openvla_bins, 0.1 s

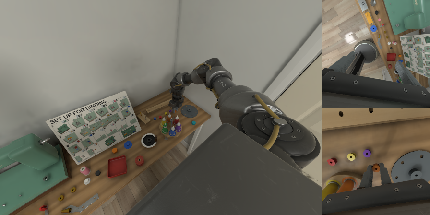R 110 24 948, 0 68 73, 78 -46 42, 19. L -425 179 193, 0 68 73, -1 -73 68, 110. Base. Camera 744, 0 -68 -73

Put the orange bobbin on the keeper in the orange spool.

127 119 114 129 127 127 23 128 128 128 128 128 128 255 128 128 128
